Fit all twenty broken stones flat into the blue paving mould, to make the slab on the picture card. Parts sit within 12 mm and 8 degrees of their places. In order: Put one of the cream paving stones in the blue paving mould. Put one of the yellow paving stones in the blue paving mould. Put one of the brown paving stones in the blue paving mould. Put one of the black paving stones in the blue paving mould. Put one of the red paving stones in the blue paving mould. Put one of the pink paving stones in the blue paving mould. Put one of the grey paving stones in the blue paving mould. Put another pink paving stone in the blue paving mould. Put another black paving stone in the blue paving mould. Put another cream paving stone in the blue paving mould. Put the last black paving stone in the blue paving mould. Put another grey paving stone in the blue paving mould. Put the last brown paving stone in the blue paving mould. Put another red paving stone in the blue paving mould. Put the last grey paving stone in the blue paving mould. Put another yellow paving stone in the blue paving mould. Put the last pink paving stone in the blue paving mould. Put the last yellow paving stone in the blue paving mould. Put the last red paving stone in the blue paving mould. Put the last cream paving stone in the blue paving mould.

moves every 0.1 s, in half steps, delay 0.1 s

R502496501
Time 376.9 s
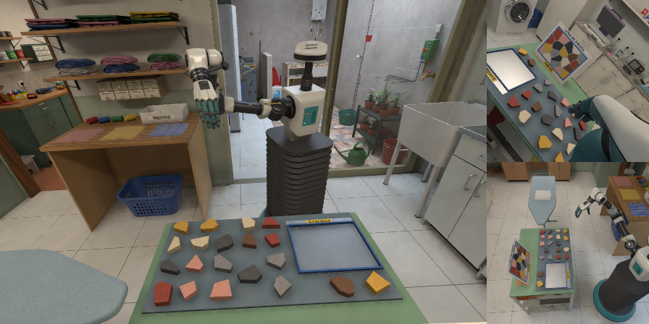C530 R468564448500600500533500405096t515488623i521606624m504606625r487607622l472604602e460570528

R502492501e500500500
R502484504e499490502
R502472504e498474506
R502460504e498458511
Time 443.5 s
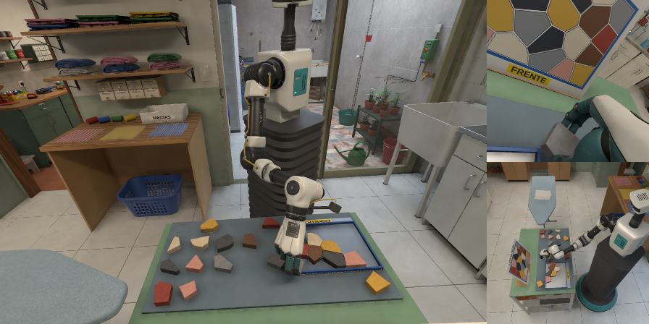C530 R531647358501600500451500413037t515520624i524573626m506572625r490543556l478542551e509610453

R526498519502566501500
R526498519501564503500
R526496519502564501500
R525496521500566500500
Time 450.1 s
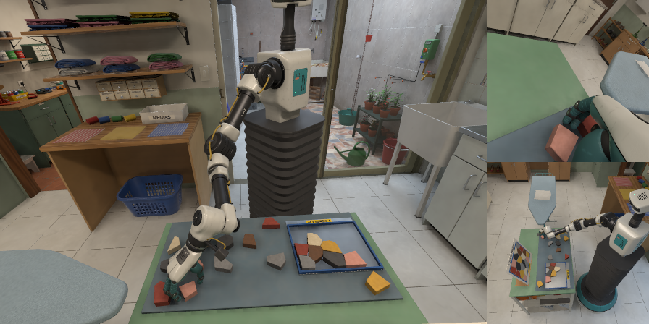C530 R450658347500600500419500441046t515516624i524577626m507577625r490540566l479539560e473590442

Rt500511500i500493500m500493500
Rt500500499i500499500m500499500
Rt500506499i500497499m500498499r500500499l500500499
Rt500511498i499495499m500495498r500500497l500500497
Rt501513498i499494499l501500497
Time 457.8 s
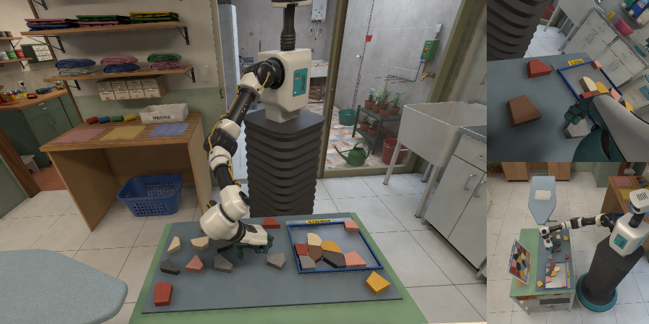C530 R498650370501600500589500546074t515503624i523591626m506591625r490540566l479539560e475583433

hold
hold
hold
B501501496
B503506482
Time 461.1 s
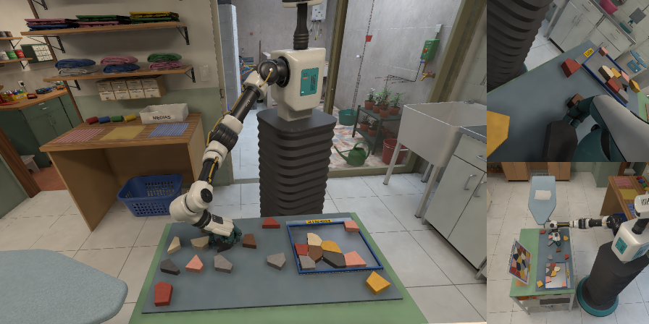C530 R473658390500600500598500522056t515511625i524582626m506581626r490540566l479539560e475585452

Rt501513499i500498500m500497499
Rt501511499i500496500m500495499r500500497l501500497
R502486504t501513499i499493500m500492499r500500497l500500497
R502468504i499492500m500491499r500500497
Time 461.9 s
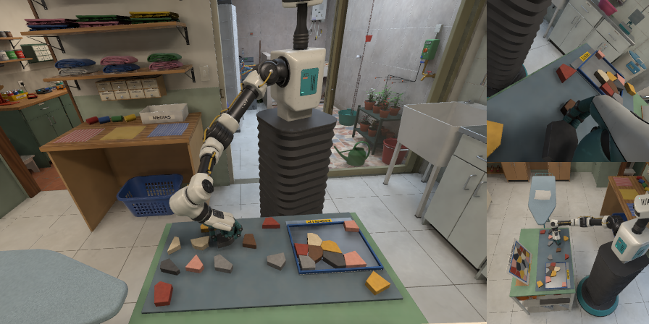C530 R476649389499600500598501522055t515512625i524582626m506582625r490540559l479540554e468583457

R605488492501502498500
R619494489l500501498
R627496488498502499500
R629496489498502499500r500501499
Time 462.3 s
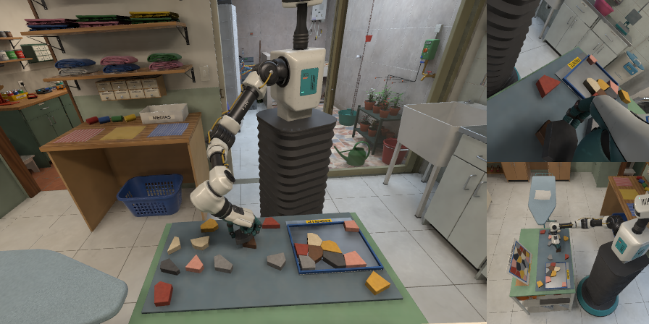C530 R498647387500600500598500521055t515512624i524582625m507582625r490541557l478541552e476591457

R628496490
R628494490500502500500
R625494491500502500500r499502499
R626494489
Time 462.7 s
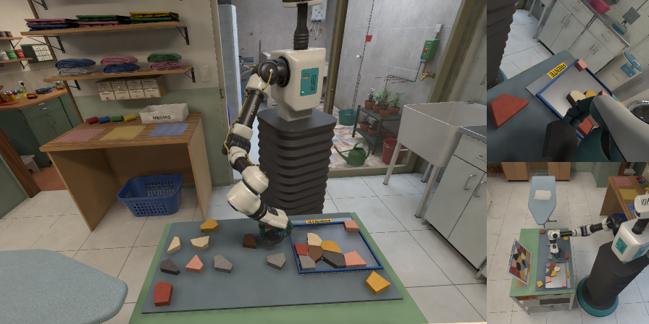C530 R524647385500600500598500519055t515512624i524582625m507582625r490542556l478542551e494600455

R628496490498502499500
R630496491
R628496490500502500500
R628494490500502500500
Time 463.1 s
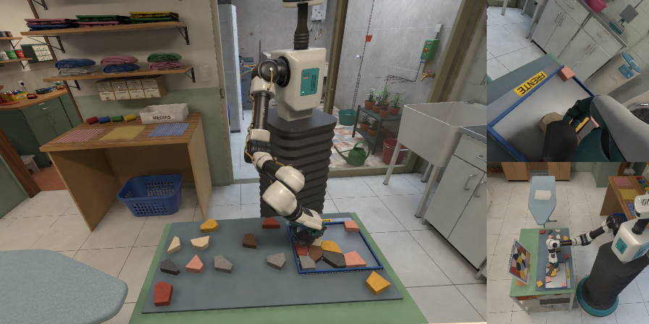C530 R550647382501600500598499518055t515512624i524582625m507582625r490543556l478542551e517603452

R620494492
R605496492497502501500
R577500495
R549502498
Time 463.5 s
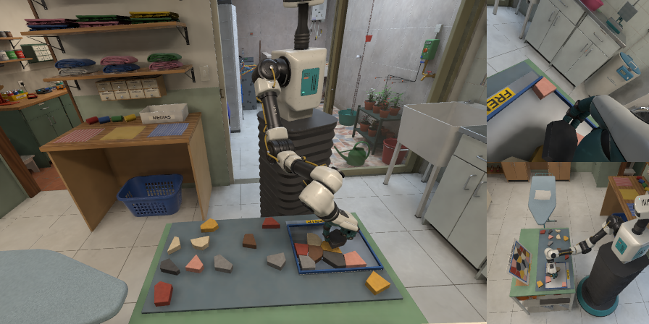C530 R574648380500600500599500517055t515512624i524582625m507582625r490543556l478542551e535600450

R526504500
hold
hold
hold
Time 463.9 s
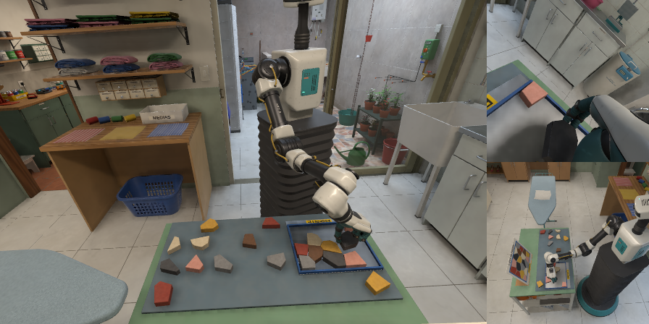C530 R579649380500600500599500517055t515512624i524582625m507582625r490543556l478542551e538599449

hold
hold
R501496503
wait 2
R499502504
R501508506
R502512504
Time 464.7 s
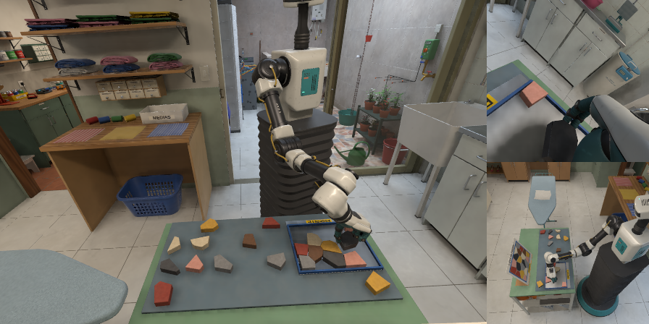C530 R578650380500600500599500517055t515512624i524582625m507582625r490543556l478542551e538599450

R502512501
R500510500
R498508499499500502500
R503506499498500511500
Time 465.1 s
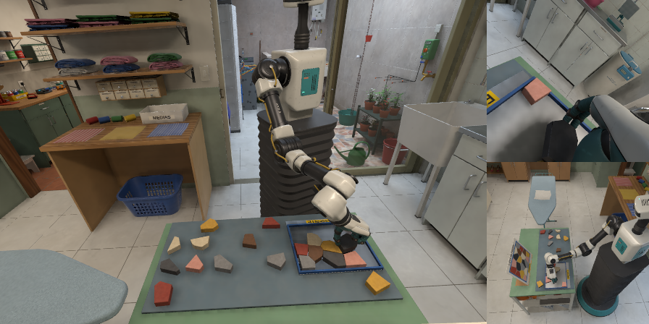C530 R578653380500600500599500517055t515512624i524582625m507582625r490543556l478542551e538599449

R508506503497500522500
R511502505496500524500
R509500504496500521500t501510499i499495500m500495499
R505502503t500503500i500498500m500498500
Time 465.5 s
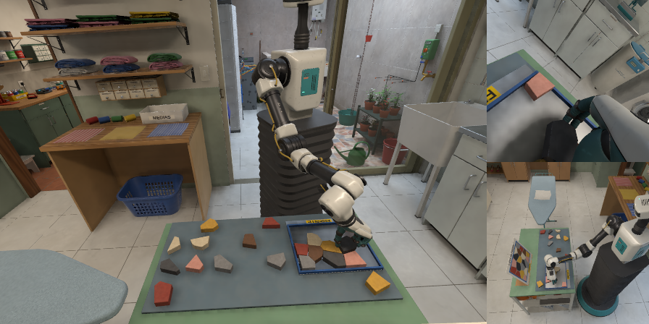C530 R579655380487599498598513516055t515512624i524582625m507582625r490543556l478542551e544597450

Rt500499500i500501500m500501500
Rt500497500i500503500m500503500
R499496502t500495500i500505500m500505500
Rt500494500i500505500m500505500r500498504l500499502
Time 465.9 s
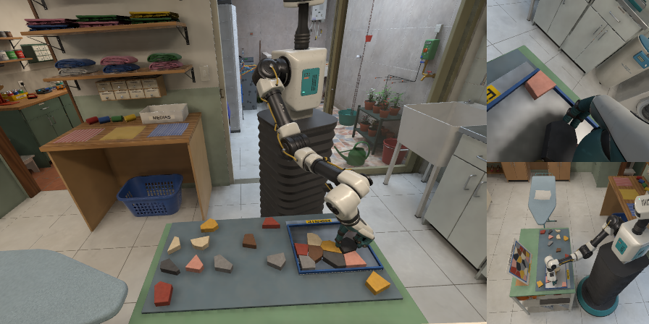C530 R579655380484599497597516516059t515510624i524584625m507584625r490543556l478542551e545597450

Rt500496500i500503500l501498505
Rt500499500r500498507l500499504
Rr500500504
Rr500500502l500500502
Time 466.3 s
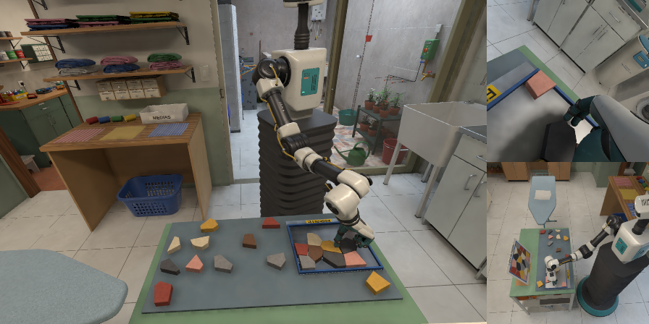C530 R579655380484599497597516516068t515505624i524588625m507588626r490541561l478540555e545597450

R501488503499500497500r500500502
R499470502500500493500r500500502
R492458502502504489500t500505500i500495500m500495500r500499503l501499503
R479458503503514488500
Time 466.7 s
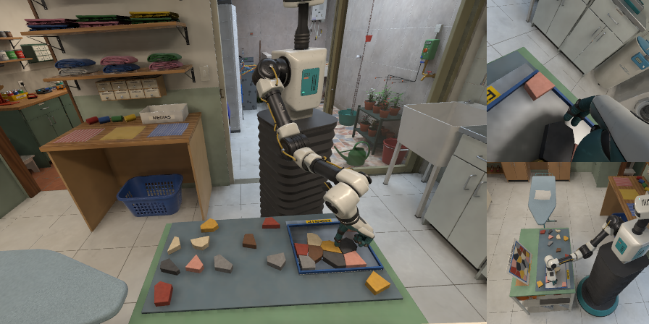C530 R579652379487599497598513516067t515506624i524588625m507588626r490541564l478540557e543598450

R456470505500528488500t500505500i500495500m500495500
R432484506500542488500t500505500i500495500m500495500
R410496506500556488500t500502500i500499500m500499500
R396500506499566490500t500506500i500497500m500497499r500500499l500500499
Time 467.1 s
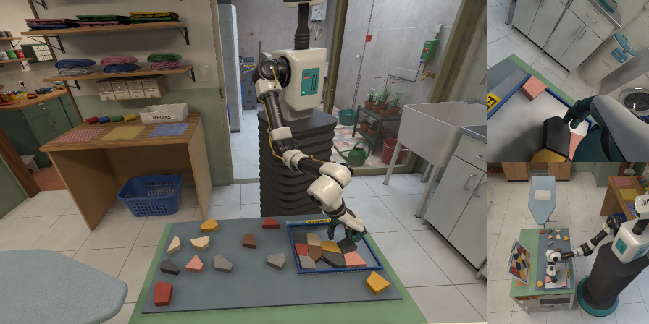C530 R569647380495600500600505493054t515512624i524581625m507581626r490540566l479539560e528606457

R390498507498570492500t500501500i500499500r500501500l501500500
R389498509498572496500t500506500i500496500m500496500r500500499l500500499
R390498507498572499500t500499500i500499500m500499500r500500501l500500501
R393498507500572500500
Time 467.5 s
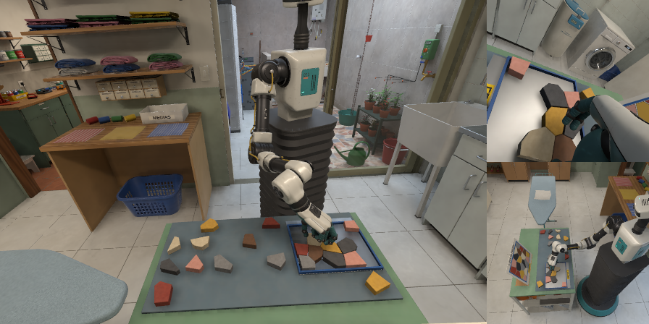C530 R546647381500600500584500446047t515516624i524579625m507579625r490540565l479539559e504611470

R393496507500572500500m500501500
R391498506500572500500
R390498507500572500500
R391498506500572500500
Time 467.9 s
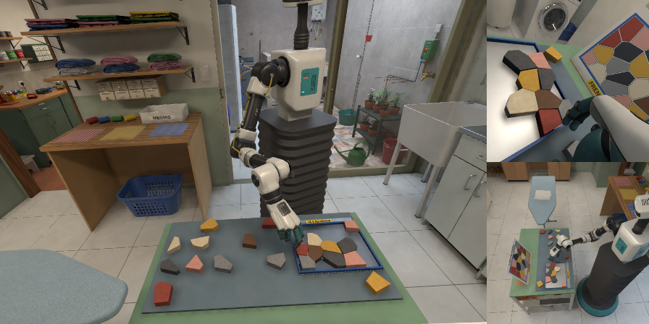C530 R523647382501600500546500411050t515514624i524579625m507579625r490540566l478539560e486608480

R393498507499572502500
R391498506501572503500
R391498506502572501500
R391498506502572501500
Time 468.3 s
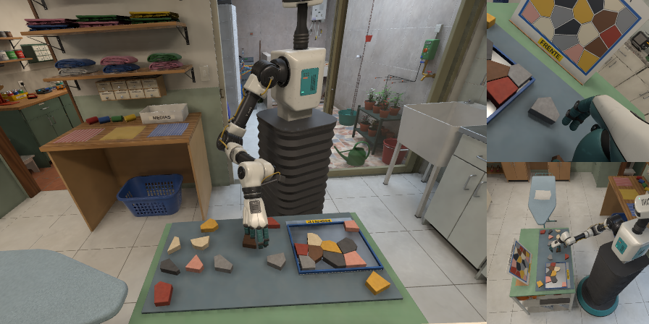C530 R500647383501600500497500400050t515514624i524579625m507579625r490540566l478539560e474601485

R391500506502572501500
R391500506501574503500
R391498506499574502500
R389498506500574500500
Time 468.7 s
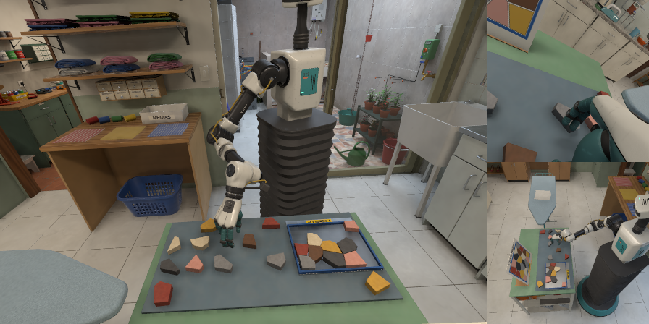C530 R477647384501600500448500415050t515514624i524579625m507579625r490540566l478539560e466595483

R391498506502572501500
R391498506502572501500
R393498507502572501500
R391498506502574501500
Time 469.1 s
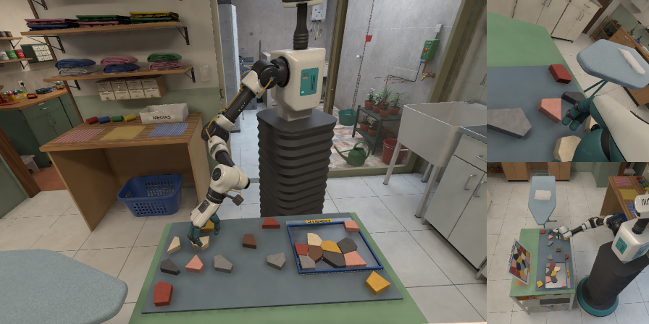C530 R454647385501600500413501451050t515514624i524579625m507579625r490540566l478539560e463590477

R400500504502568501500
R411504504502560501500
R435508505502546501500
R461510505499528502500
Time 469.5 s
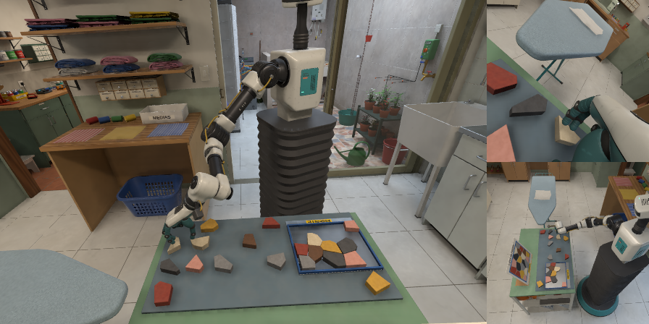C530 R434648386501600500400501495050t515514624i524579625m507579625r490540566l478539560e467589468

R483508504499514502500
hold
R501496503502502501500
hold
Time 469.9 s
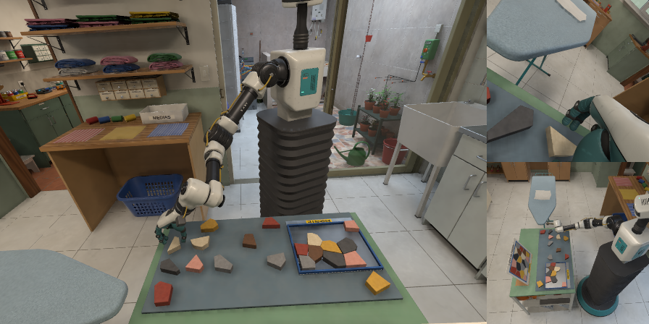C530 R430650386500600500400500505050t515514624i524579625m507579625r490540566l478539560e469590466

hold
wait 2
R504496501
hold
hold
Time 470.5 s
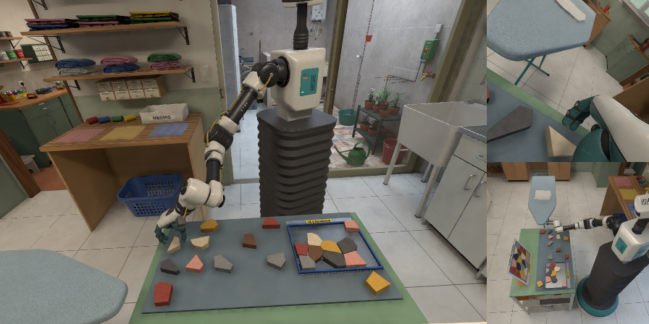C530 R430650386500600500400500505050t515514624i524579625m507579625r490540566l478539560e469590465

hold
B499500499
B497499498
B497499497
hold
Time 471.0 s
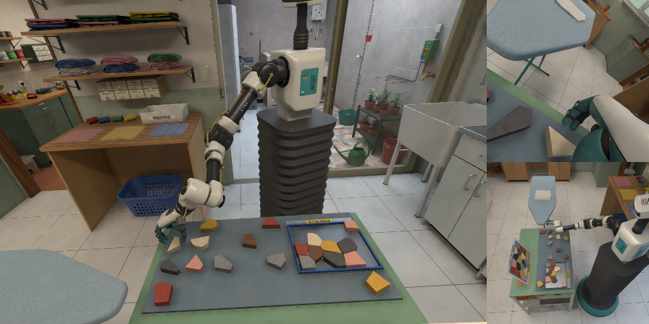C530 R429650387500600500400500506050t515514624i524579625m507579625r490540566l478539560e468590466

hold
hold
R506512499
R506526499
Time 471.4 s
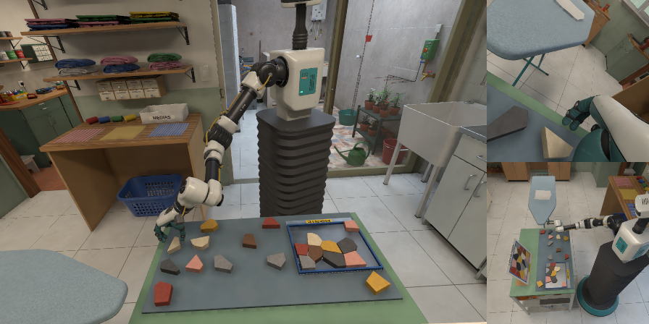C530 R428650388500600500400500506050t515514624i524579625m507579625r490540566l478539560e469591466

R504530501
R502522501
R502516501
R502510501t500506500i500494500m500494500
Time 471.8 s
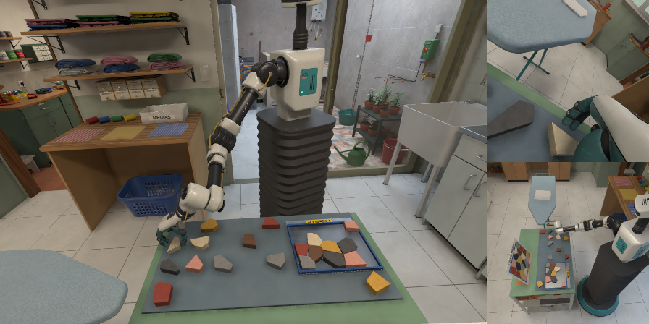C530 R429656387500600500400500506050t515514624i524579625m507579625r490540566l478539560e473593465

R503504502t500512500i500488500m500488500
R503502502t500512500i500488500m500488500
Rt500511500i500495500m500493500
Rt500501500m499500500
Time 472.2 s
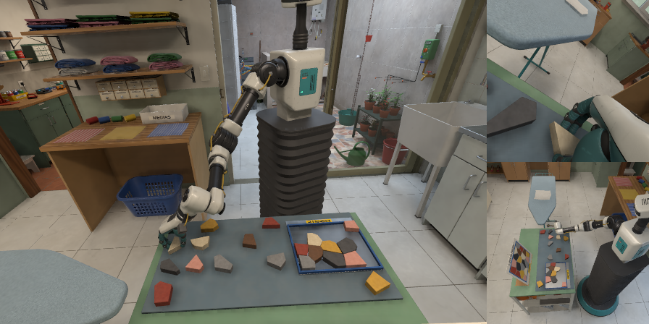C530 R429658387500600500400500506033t515522625i524570626m507570626r490540566l478539560e474593464

Rt500506498i499497499m500498499r500500498l501500499
Rt500510497i499494498m500495498r500500497l501500497
Rt500512497i499493498m500494498
R502488501t501513497i499492498m499493498r500500497l501500497
R502470501r500500497l501500497
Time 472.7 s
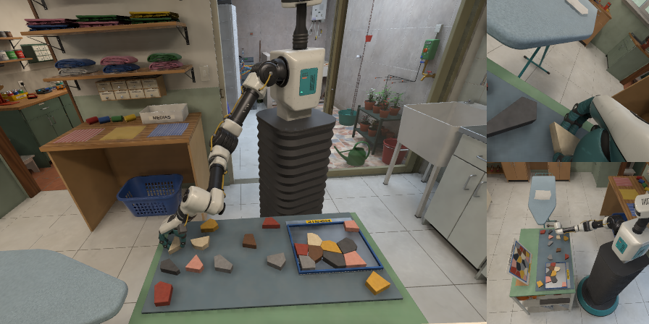C530 R429658387500600500400500506024t516527623i523566624m506568625r490540564l479539557e474593464

R509452501500496500500t499501500i500498500m500496499
R525444498500490500500t499498501m500499500r500500497l500500498
R553454492500480500500t499499501i500499501m500499501r500501497l500500498
R578474486500472500500t500495502i501504502m500502502r500500505l500500505
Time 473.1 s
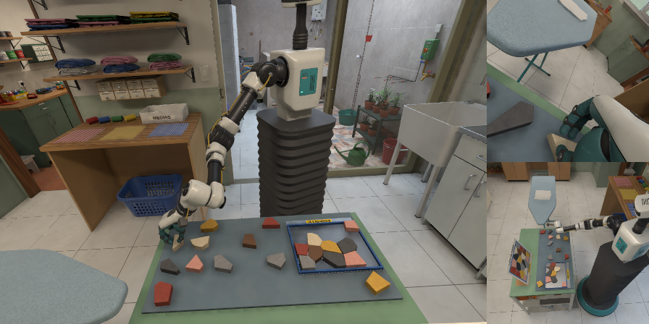C530 R432649387500600500400500501015t515532623i523562624m506563624r490540560l479539554e469591468

R561490490500478500500t500497501i501502501m500501501
Rt500501500i501500500m500499500
Rt500500501i500499500m501500500
hold
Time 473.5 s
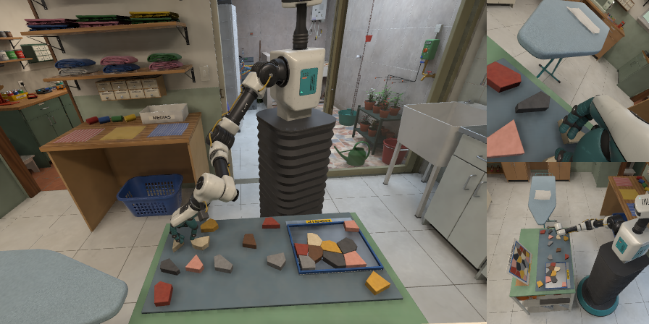C530 R442648385500600500401500489018t515531624i524564625m506563625r490540565l479539559e470593470

hold
hold
R493496503500494500500t500497500i500503500m500503501
R485496505500484500500t500485499i500515500m499515500
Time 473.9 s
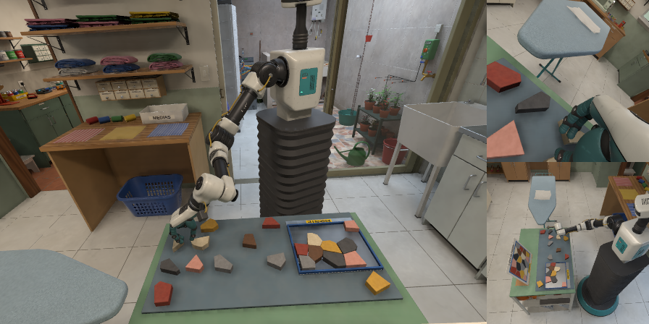C530 R441648385500600500401500489019t515529625i524564625m507564625r490540566l479539560e469593470

R471500508500472500500i500515500m499515500
R464504508500466500500
R468506508500472500500t500495500m500504500
R482506505498482499500
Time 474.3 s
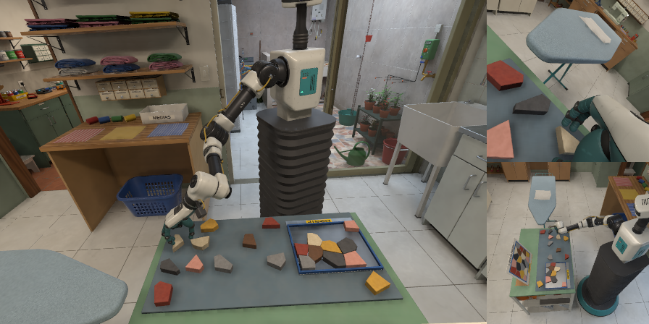C530 R435649386500600500405500470048t515515624i524578625m506579625r490540566l479539560e461587475

R495502504
R502500501
hold
hold
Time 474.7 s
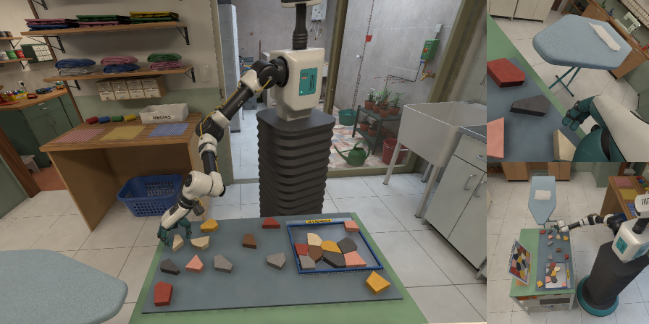C530 R434650387500600500406500465050t515514624i524579625m506579625r490540566l479539560e459586476

hold
B503502496
R502496501 B513506486
B524512473
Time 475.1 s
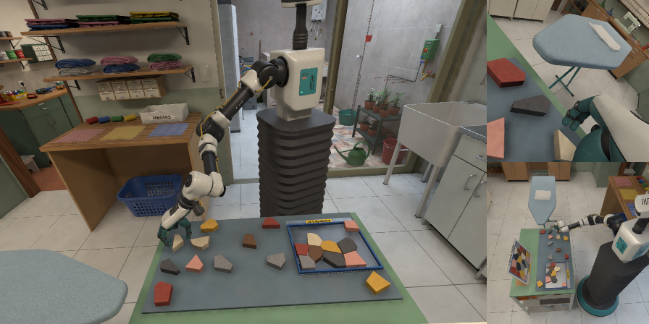C530 R433650387501600499406500466050t515514624i524579625m506579625r490540566l479539560e460586477

B532516464
B534517462
B528514469
B516508482
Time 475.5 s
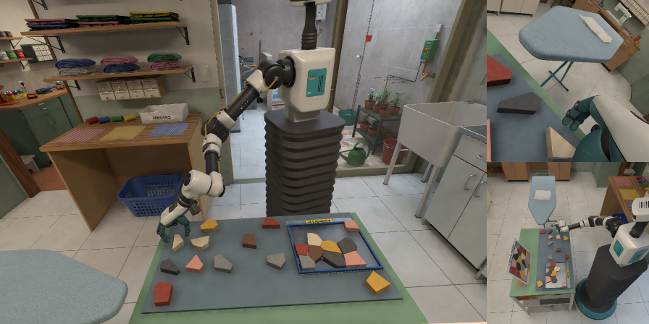C530 R432650390500600500403500475050t515514624i524579625m506579625r490540566l479539560e467586477

hold
hold
R496496509500500500500
hold
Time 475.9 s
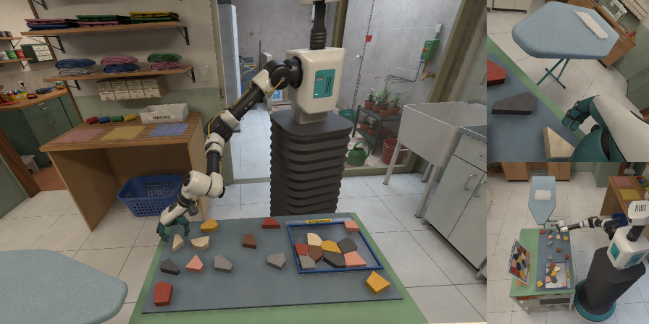C530 R430650392501600500403500478050t515514624i524579625m506579625r490540566l479539560e467586477

hold
hold
hold
hold
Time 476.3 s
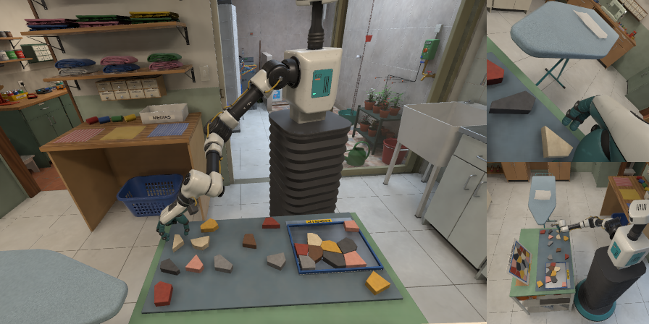C530 R431650391500600500403500477050t515514624i524579625m506579625r490540566l479539560e468586477

hold
hold
R502510501500502500500
R503524499500504500500
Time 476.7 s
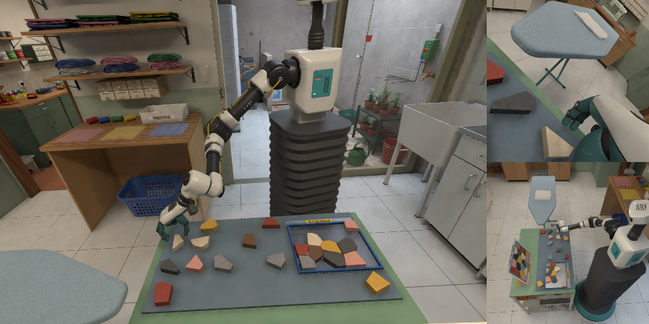C530 R430650391500600500403500477050t515514624i524579625m506579625r490540566l479539560e469587477

R504530501500504500500
R503524499
R502516501
R502510501t500507500i500494500m500494500
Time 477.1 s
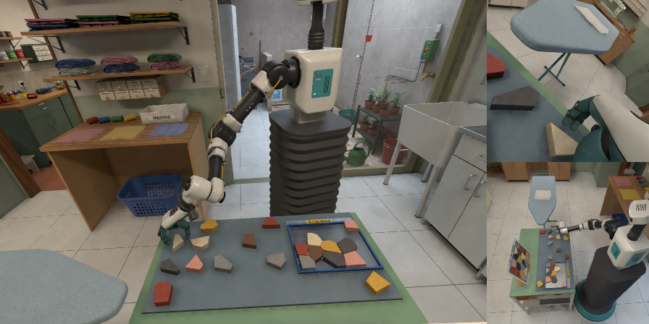C530 R430656391501600500402501480050t515514624i524579625m506579625r490540566l479539560e473591475

R502504501t500514500i500488500m500488500
R502502501i500488500m500488500
R502500501t500507500i500496500m500493500
Rt500503499m500501499l500500499
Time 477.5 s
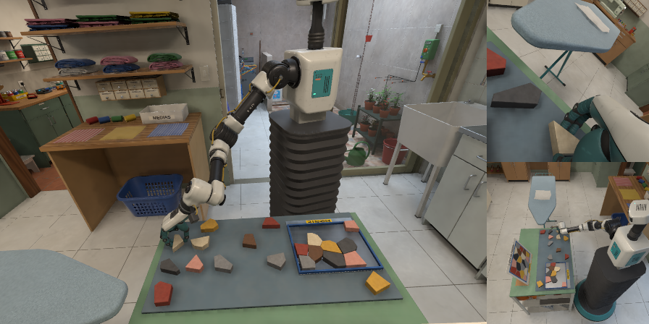C530 R430658391500600500402500480033t515522625i524570626m506569626r490540566l479539560e474592475

Rt501508498i499497499m500499499r500501498l500500498
Rt501512497i499495498m500497498r500500497l501500497
Rr500500497
R502488501t501513497i499492498m500493498r500500497l501501497
R502470501r500500497
